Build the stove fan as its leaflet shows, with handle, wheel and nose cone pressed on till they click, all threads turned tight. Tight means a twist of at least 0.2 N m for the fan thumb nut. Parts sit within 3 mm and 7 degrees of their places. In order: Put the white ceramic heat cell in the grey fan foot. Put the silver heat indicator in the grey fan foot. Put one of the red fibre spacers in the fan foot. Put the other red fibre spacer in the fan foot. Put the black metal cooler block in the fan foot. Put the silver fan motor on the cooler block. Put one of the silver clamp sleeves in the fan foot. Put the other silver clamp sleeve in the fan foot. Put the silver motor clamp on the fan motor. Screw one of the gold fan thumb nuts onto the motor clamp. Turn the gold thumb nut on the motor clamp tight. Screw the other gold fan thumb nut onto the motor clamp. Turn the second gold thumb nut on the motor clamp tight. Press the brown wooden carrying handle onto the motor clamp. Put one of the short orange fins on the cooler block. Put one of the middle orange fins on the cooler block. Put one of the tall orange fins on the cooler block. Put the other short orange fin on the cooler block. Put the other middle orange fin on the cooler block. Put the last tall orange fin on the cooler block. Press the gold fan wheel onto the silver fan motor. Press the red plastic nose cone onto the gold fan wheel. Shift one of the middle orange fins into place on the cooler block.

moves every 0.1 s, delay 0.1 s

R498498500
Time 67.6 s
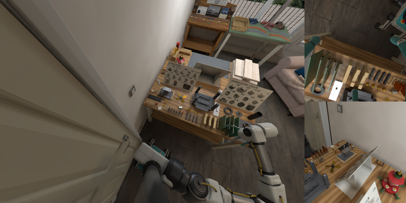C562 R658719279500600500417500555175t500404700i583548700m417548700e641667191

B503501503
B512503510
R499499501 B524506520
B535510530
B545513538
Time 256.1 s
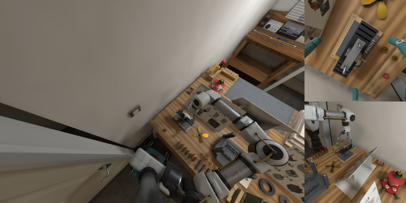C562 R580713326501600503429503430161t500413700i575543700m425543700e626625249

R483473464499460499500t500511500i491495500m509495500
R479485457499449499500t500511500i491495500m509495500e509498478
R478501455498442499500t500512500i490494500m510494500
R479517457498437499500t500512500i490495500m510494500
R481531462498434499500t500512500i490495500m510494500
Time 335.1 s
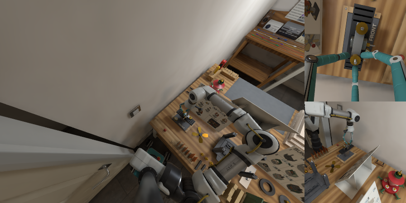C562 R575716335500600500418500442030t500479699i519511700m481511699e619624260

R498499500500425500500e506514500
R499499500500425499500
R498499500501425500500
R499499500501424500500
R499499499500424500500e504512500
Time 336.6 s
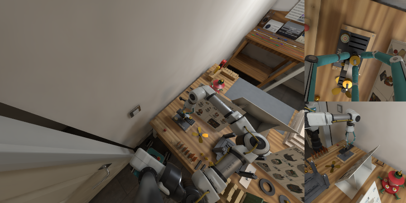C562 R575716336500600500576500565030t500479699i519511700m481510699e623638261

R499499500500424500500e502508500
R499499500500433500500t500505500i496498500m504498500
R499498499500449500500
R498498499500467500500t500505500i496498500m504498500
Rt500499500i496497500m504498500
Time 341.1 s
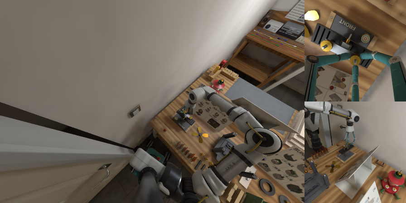C562 R575716335500600500435500576026t500481699i517510699m483510699e614615260

R498499500500452500500
R498499500500434500500
R499499499500427500500t500500499
R499499499500425500500
R499499499500425499500e508516500
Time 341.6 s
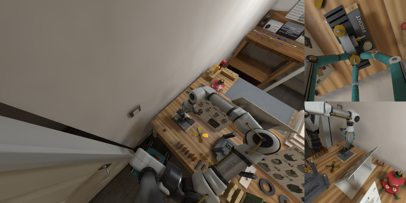C562 R575716335500600500400500503026t500481698i517510699m483510699e617621260

R499499500500425499500t500500501i501500500m499500500
R498499500500424500500t500499501i502500500
R499499500500424500500
R499499499500424500500e506513499
R499499499500424500500t500499500
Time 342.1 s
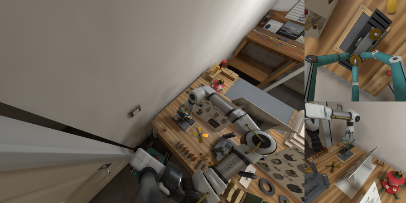C562 R576717335500600500450500413028t500480699i518510699m482510699e620627260

R498499500500424500500
R498499500500425500500m499500500
R499499500500425500500e505512499
R499499500501425500500
R499499499500424500500
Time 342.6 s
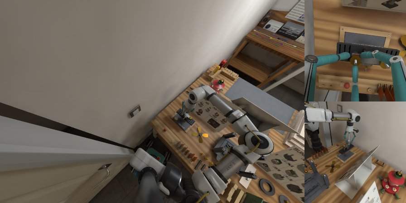C562 R575716336500600500553500415029t500479699i518510699m481510699e621631260

R498499499500424500500
R499499500500424500500e504510499
R498499500500424500500
R499499500500424500500
R498499500500425500500
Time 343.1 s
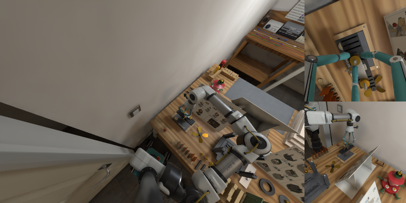C562 R575717336500600500600500507029t500479699i518510699m481510699e623636261

R499499499500425500500e503509499
R498499499500425500500
R498498500500424500500
R498499500500424500500
R499499500500427500500t500501500i497499500m502499500e501507501
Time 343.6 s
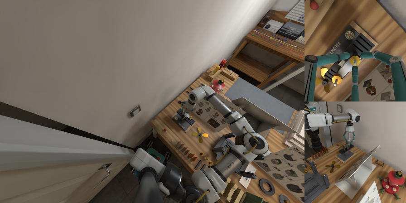C562 R575717336500600500542500591029t500479699i518510699m481510699e623640261

R499499500500440500500t500504500i496498500m504498500
R499499500500457500500i496498500
R498499500500476500500t500504500i496497500m504498500
Rt500499500i496497500m504498500
Rt500500501i499499500m501500500
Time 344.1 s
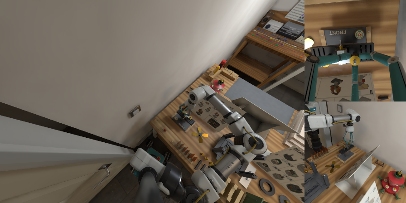C562 R575716336500600500484500599022t500481699i514508700m485508700e624641261

R499499500500499499500t500507498i492495497m508496497
Rt500515495i484491493m516492493
Rt500519493i477487490m522488491
R499499499500513500500
R498499500500536500500i478487490
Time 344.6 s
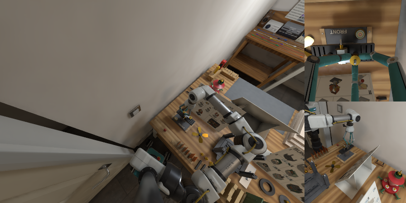C562 R576717336500600500486500599019t500483699i513508699m486507699e623641261

R498499500500557500500
R498498500500569500500i478486490e500494498
R498498500501573500500
R498498500501575500500
R498499500500576500500e499491499
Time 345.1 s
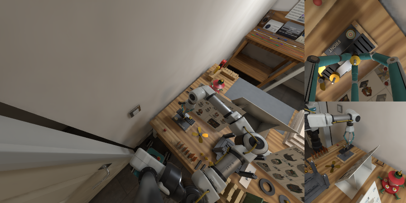C562 R575717336500600500570500572019t500483699i513508699m486507699e623639261

R498499500500576500500
R498499500500576500500
R498498500500576500500t500516494m522490491
R499499500500576500500e498491499
R499499500500576500500t500515495i477489490m520486491
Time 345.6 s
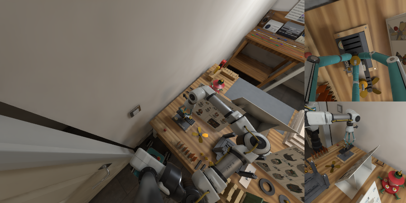C562 R575717336500600500596500472018t500484698i514505699m488510699e622635261

R499498500500576499500
R499499500500576500500i475491490m519483491
R498499500500576500500e498490498
R498498500500576500500
R498498500500575500500i475491490m519484491
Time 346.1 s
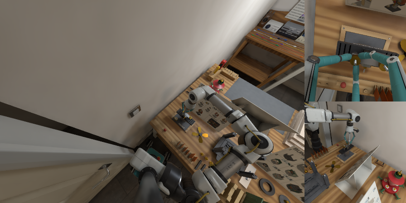C562 R575717336500600500521500402018t500484698i514506699m487509699e621630261

R498499500500575500500
R498499500500575499500e495487500
R498499500500576499500i475492490m519483491
R498499500500576499500
R498499500501576500500
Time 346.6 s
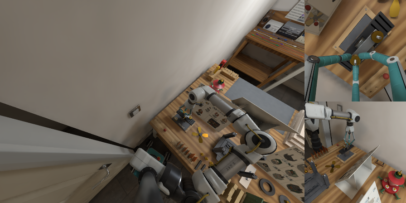C562 R575717335500600500424500435018t500484698i514507699m487509699e619625261

R498499500501576500500e495486498
R498499500500576500500
R498499501500576500500i474493490m519483491
R498499501500576500500
R499498501500567500500t500508498i487496496m510492496
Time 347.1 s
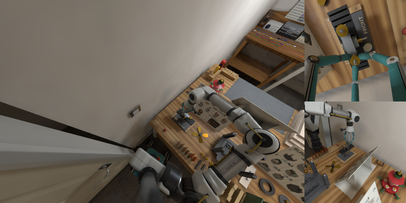C562 R575717335500600500407500537018t500484698i513507699m486507699e616619261

R499499501500551500500t500501500i501500500m501501500
R499499501500533500500t500499500m500501500
Rt500499500i501501500m499501500
R499499500500507500500t500499500i501502500m498501500
Rm498501500
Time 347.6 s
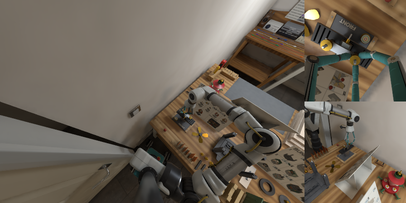C562 R575717336500600500435500576023t500481699i516507700m485510699e614616261

Rt500499500
Rt500499499
R498499499500496500500
R498499499500476500500t500501500e503504499
R499499499500453500500
R499499499500436500500t500500501i502502500m499500500
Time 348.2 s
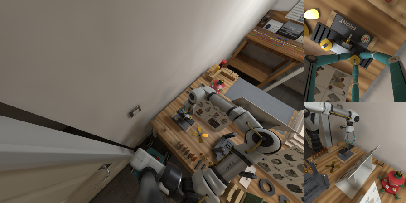C562 R575717335500600500425500567026t500480698i517509700m484510699e615617260

R499499500500428500500
R499499500500426500500m499500500
R499499500500425499500t500499500m499500500e507516501
R499499500501424499500
R498499500501424500500t500499500
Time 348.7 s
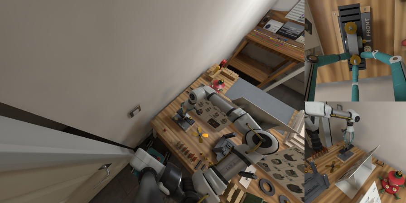C562 R575717335500600500404500471028t500480699i519511700m482510699e618624260

R498499499500424500500e506514500
R499499499500424500500
R498499499500424500500t500499500
R498499500500424500500
R499499500500425499500e504511500
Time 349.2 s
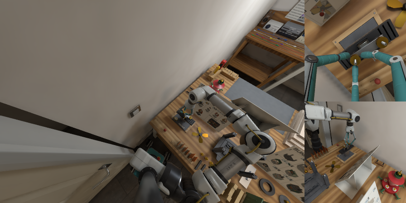C562 R575717336500600500491500400029t500479699i519511700m482510699e621630260

R499499500500425499500
R499498500500424500500
R498499499500424500500
R499499500500424500500e505511498
R499499500500425500500
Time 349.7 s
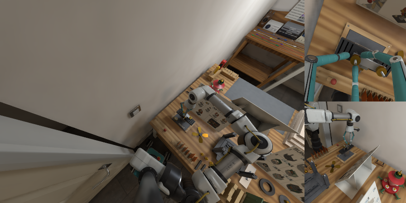C562 R575717336500600500577500436030t500478699i519511700m482510699e622634261

R498499499500425500500
R498499499500424500500
R499499500500424500500e502509501
R499499499500424500500
R498499500500424500500
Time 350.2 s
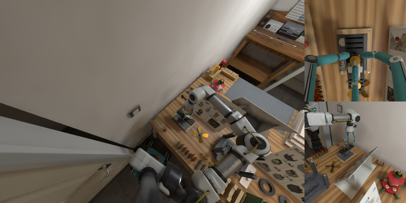C562 R575717335500600500588500548030t500478699i519511700m482510699e623637261

R498499500500424500500
R499499500500424500500e501507501
R499499500500427499500t500502500i497499500m502499500
R499499500500441499500t500504500i495498500m504498500
R498499499500458500500i495497500
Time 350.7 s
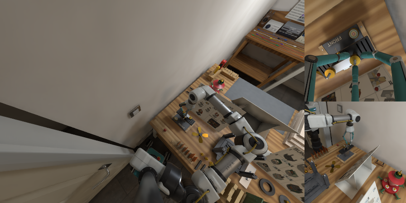C562 R576717335500600500512500599027t500479699i517510700m483510699e624640261

R498499500500476500500t500504500i495497500m504498500
Rt500499500i500499500m504498500
Rt500507498i491494497m510495497
Rt500515495i481488492m519490492
Rt500516495i481488492
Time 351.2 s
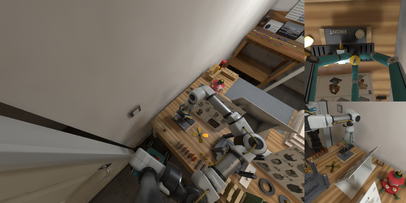C562 R575717336500600500483500599020t500482699i514508700m486507699e624641261

hold
R498499499500512500500
R498499499500535500500i481489492
R498499500500557500500e500494498
R498499500500569500500
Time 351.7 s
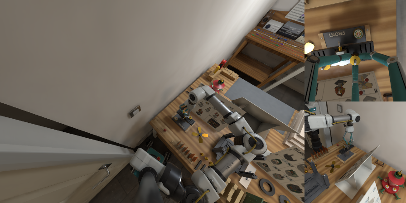C562 R575717335500600500514500599019t500483699i514507699m487509699e623640261

R498498500500573500500i480490491m518488492
R498498500500575500500t500516494i477490490m520486490
R498498500500575500500t500518494i474488489m523484489e499492499
R498498500500575500500t500519493i473488488m525483488
R498498500500575500500i473487488
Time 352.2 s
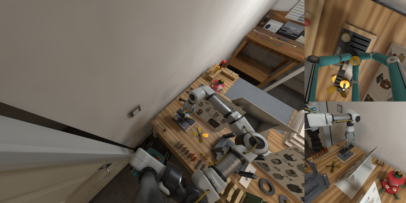C562 R575717336500600500593500537018t500484698i513507699m487508699e623637261

R498498500500575500500
R499498500500575500500e498492499
R498498500500575499500
R498498500500576499500
R498498500500576500500
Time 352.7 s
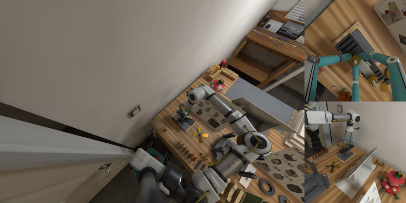C562 R575717335500600500577500436018t500484698i513507699m487509699e622633261

R498498500501576500500i472488488e498490498
R498498500501575500500
R498498500500575500500
R498498500500575500500e496487499
R498498500500575500500i471489488m524482488
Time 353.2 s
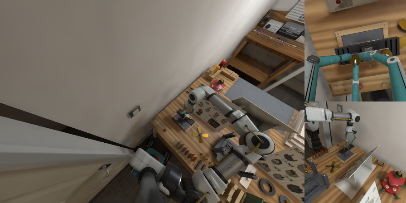C562 R575717335500600500481500402018t500485698i514507699m487509699e620629260

R498498500500575499500
R498498500500575500500
R498498500500576500500t500517494i469493487m522478487
R498498500500576500500i467496487m520476488e495487499
R498498500500576500500i465499487m517474488
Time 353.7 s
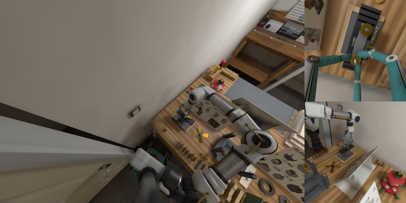C562 R575717335500600500405500469018t500485698i516501699m492513698e618623260

R498498499500576500500i464502487m516472488
R498498500500576500500i464504487m514470488
R499498501500567499500t501519494i467501488m512468489e493485499
R500498503501552499500i471503490m511466488
R501498503501534500500t501519493i472506491
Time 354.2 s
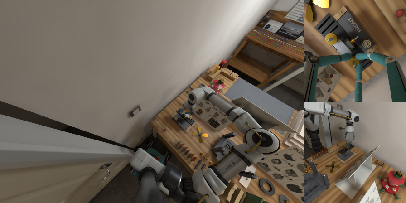C562 R575717335500600499425501566011t500486698i507498696m495514697e615617261

R502498504501518500500t501517494i477509493m510466489
hold
hold
hold
hold
Rt500509497i491501497m506485496
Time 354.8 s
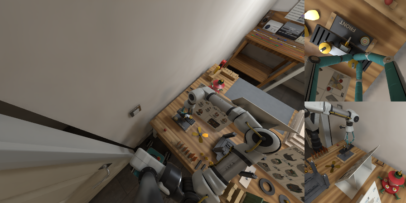C562 R575717335500600499432500573010t500486697i507498696m497513697e615617261

Rt500499500i499500500m500500501
Ri500501500m499500500
Rt500499500i499503500m496500500
Rt500499500i499503499m495499500
Rt500499499i499504499m494499500
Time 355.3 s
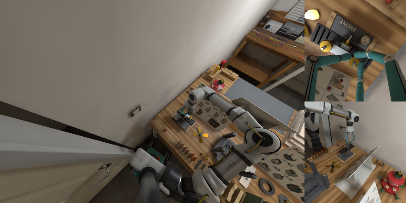C562 R575717335500600500432500573018t500483698i513496697m498517696e615616261

R501498502t500494500i505510500m488500502
Rt500493501i507512501m484497502
Rt500493502i508514502m485495503
Rt500499501i503509502m493496501
R499499499500488500500t500502501i500503502m499498501
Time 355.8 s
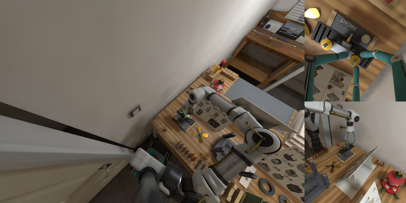C562 R576717336500600500432500573036t500475699i522511699m479512700e615616261

R499499499500468500500t500503500i498500501
R499499499500449500500
R499499500500438499500
R498499500500433499500
R498499499500432499500e507515500
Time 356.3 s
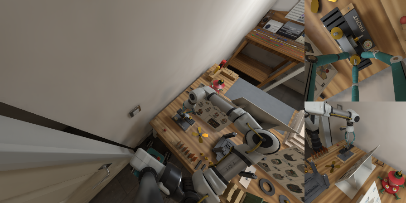C562 R576717336500600500401500517032t500478699i520512700m480512700e617621261

R498499499500439500500
R499499499500453500500
R499499500500469500500
hold
R498499500500493500500
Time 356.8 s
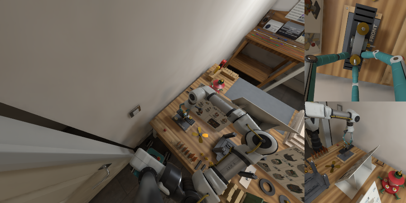C562 R575717335500600500411500455032t500478699i520512700m480512700e619625260

hold
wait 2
R499499499
Rt500502500i497498500m503498500
Rt500505500i495497500m505497500
R499499500i495497500
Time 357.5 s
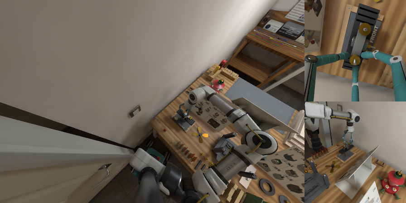C562 R575717335500600500412500453027t500480699i517510700m483510700e619625260

Rt500505500i495497500m505497500
Rt500505500i495497500m505497500
Rt500501500i497498499m502498499
Rt500509496i486491494m513492494
Rt500519492i475485488m524486488
R499499500500502500500t500525490i468481484m531482485
R499499500500510500500i470481485
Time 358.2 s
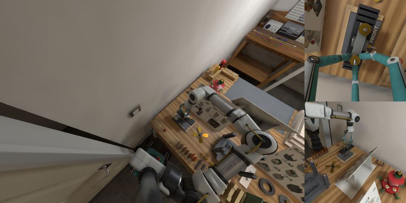C562 R575717335500600500411500453018t500484698i513509699m487508699e619625260

R499498500500519499500t500523491
R499498500500524499500e497493500
R499498499500524499500m528480485
R499498499500517500500i469483485m526479486
Rm524477486
